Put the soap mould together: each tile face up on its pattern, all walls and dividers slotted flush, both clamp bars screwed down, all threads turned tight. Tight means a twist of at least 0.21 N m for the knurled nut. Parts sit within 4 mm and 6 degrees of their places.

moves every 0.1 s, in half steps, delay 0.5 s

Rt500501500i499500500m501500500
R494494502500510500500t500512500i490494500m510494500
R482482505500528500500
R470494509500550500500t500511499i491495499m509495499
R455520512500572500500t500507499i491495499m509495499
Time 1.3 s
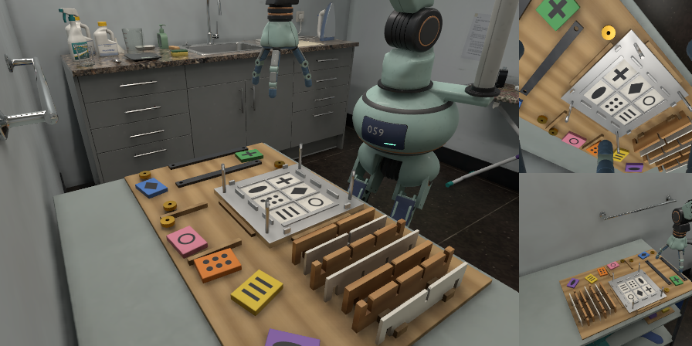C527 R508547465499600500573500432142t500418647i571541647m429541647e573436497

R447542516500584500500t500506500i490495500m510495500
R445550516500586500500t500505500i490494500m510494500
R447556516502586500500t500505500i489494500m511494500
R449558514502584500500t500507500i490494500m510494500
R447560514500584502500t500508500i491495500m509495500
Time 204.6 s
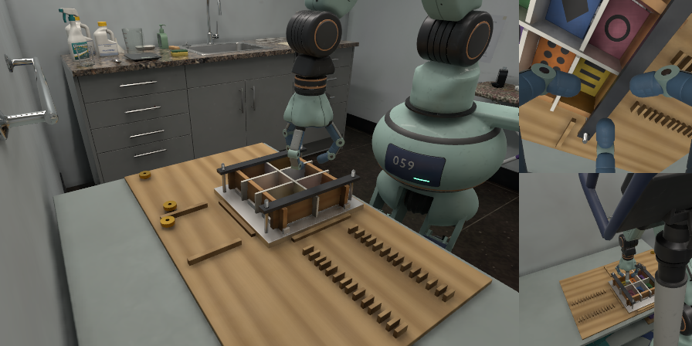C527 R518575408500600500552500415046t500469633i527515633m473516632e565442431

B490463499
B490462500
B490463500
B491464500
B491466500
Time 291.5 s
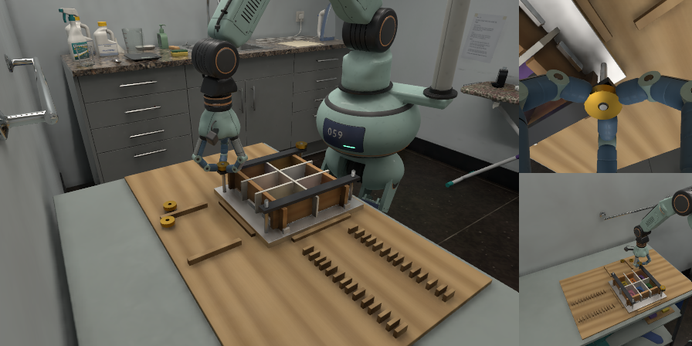C527 R473588425500600500416499555023t500479632i516509630m485511631e520463464

R500500500500576502500t500508495i490498495m506494496
R500500502500548500500
Ri489501495m507490495
hold
Rt500507496i488503495m506489494
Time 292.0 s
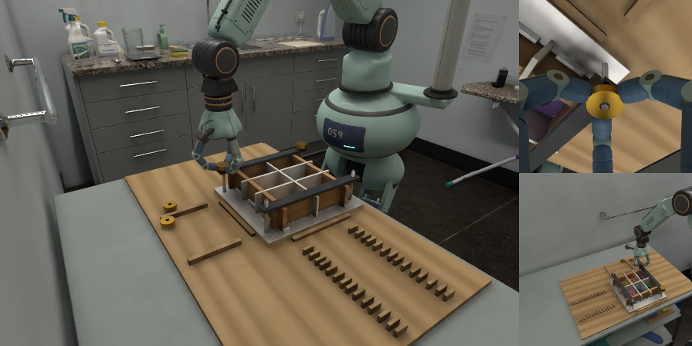C527 R473588425500600500438500578023t500479632i517508631m482507631e520463464

R500500500500506500500
R502500500500526500500
R502500502498548500500i487504495
R502500502498558500500
R498500500500556502500i490498495m505490495
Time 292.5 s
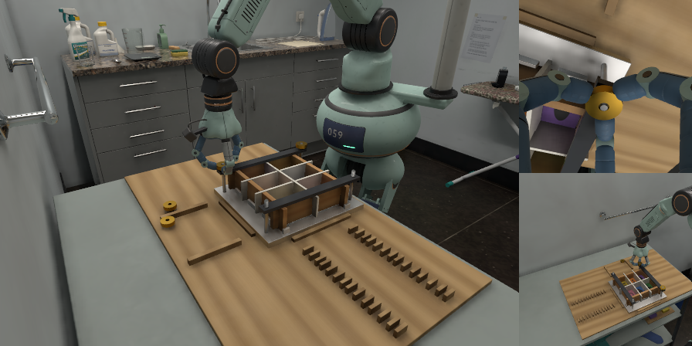C527 R473588425499600500462500592023t500480632i518505631m483509631e520463464

R498500502500536500500m506496497
R498500502500516500500
hold
Ri490498495m508496496
Rt500506497i492498496m506497497
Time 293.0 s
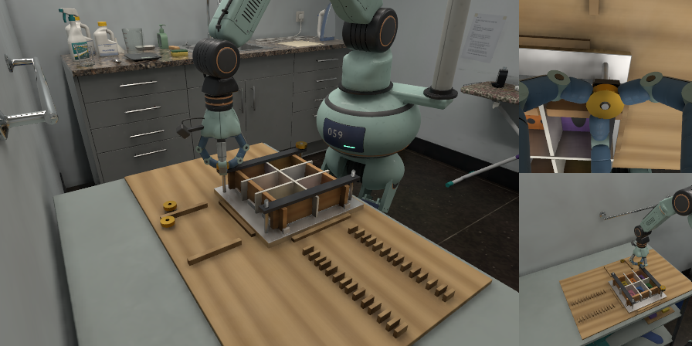C527 R474588425500600500495500600023t500480632i517510631m482504630e520463465

Rt500502499i497499499m502499499
Rt500499500i501501500m499500500
Rt500497500i502502500m497501500
R500502502t500495500i504503500m496502500
Rt500492500i507505500m494506501
Ri506504501m496506501
Rt500497500m498505501
R500496500500498500500
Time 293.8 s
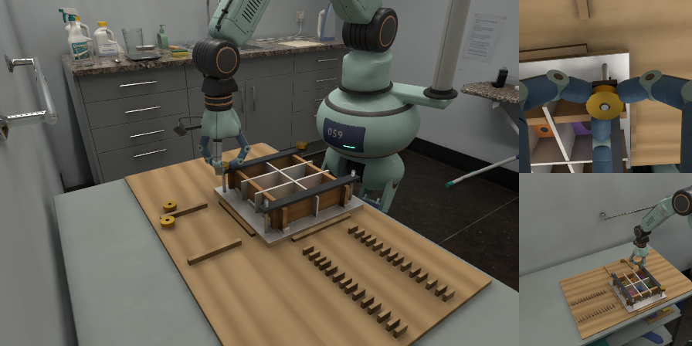C527 R473588425499600500507500600025t500479632i517509632m480506631e520463465

R498478498500494500500m500502501
R490460496500484500500
R473462487500458500500
R455480480500432500500
R447496478500418500500
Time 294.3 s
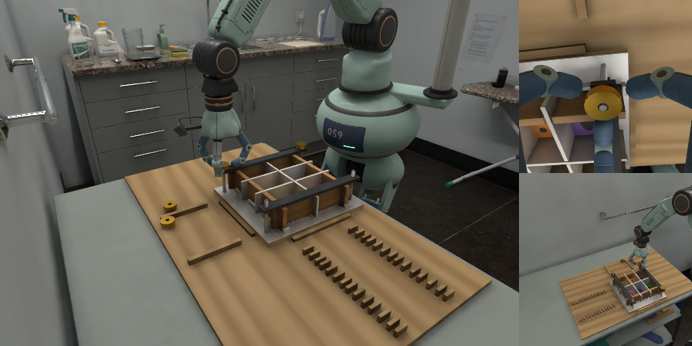C527 R473588425499600500507500600041t500470632i524514632m475512632e520463465

R445506475500416500500
R445514475500414500500
R447518478500416500500
R445526477500414500500
R447532476498418500500
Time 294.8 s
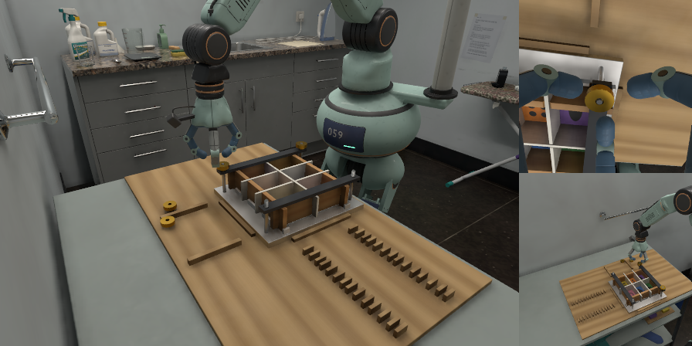C527 R468581423499600500476500597042t500471632i525514632m475514633e520463465

R451542478498422500500
R457548482500430500500
R471548487500454502500
R484542493498476502500
R496522498498490502500
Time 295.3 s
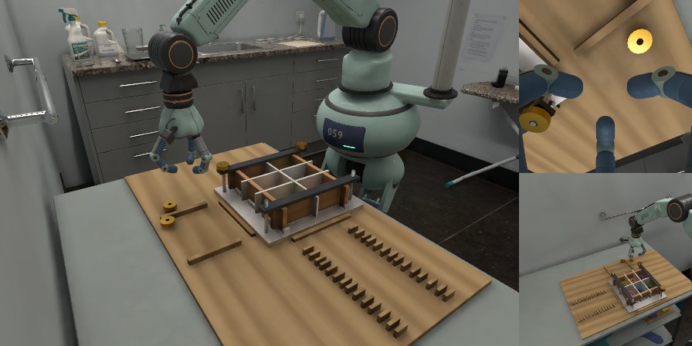C527 R453584416500600500413500549042t500471632i525514632m475514633e511477462

hold
R500500498500500500500
hold
hold
R502516498500498500500t500501500m501500499
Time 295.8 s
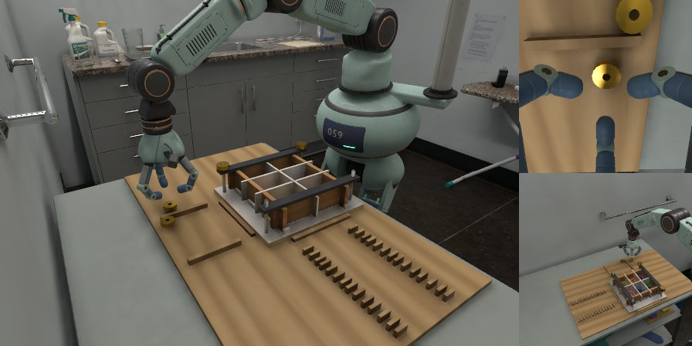C527 R443596412500600500400500499042t500471632i525514632m475514633e505494459

R502532498t500504499i496498498m504498498
R502536498t500501500i499500500m501500500
R500528498t500503499i496497498m504497498
R500518500t500499501i500500501m500500501
R500510500t500500501i501500501m499500501
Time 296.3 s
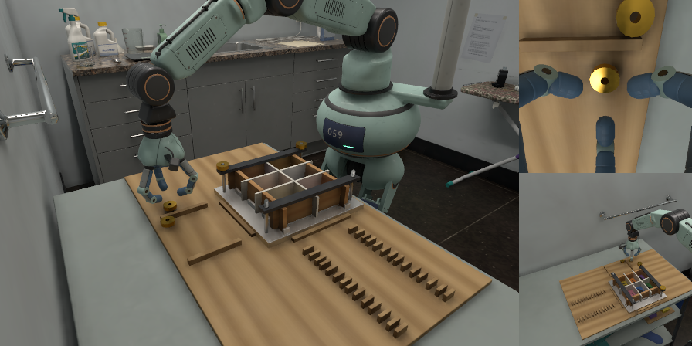C527 R443597412500600500400500498042t500471632i525514632m475514633e505495459

hold
hold
hold
Rt500505500i496498500m504498500
hold
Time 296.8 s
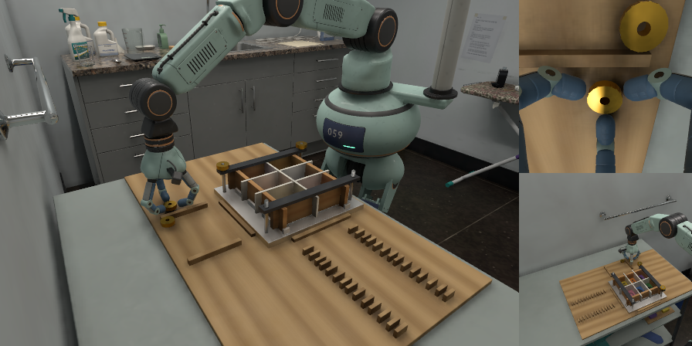C527 R443605411500600500400500497035t500473632i522512631m478513631e504500457

Rt500505500i496498500m504498500
Rt500503500i496498500m504498500
Rt500503500i496498500m504498500
Rt500503500i496498500m504497500
Rt500500499i498499499m502499499
Rt500502497i495497496m505497496
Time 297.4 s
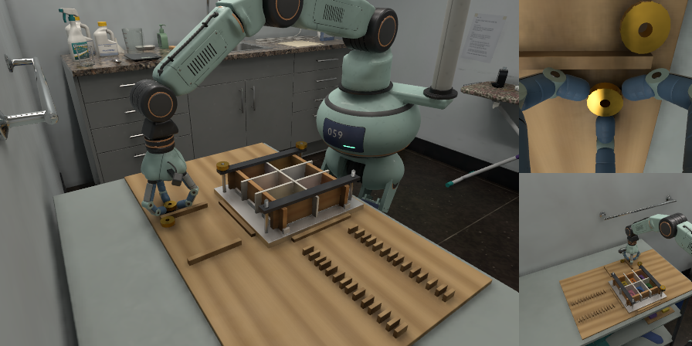C527 R443605411500600500400500497031t500477633i520512632m480512633e504500457

Rt500505496i492495494m509495494
Rm509495494
R500490500500498500500
R502472500500494500500m508496495
R512456495500476500500
R527448487500450500500
